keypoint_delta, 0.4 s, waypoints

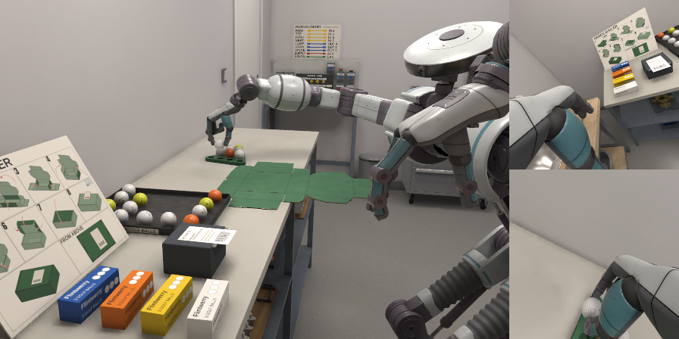R -143 398 1803, 0 100 -1, -93 0 38, 21, tips 21 29 153, 23 86 155, 9 55 79. L 243 216 601, 0 100 0, 98 0 17, 119, tips 21 14 152, 30 -130 154, 6 -130 154. Base. Camera 494, 0 28 96, 100 -1 0

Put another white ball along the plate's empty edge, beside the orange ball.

R504509532485500505515500497t501510498i501489498m500500500 L500500500 B500500500
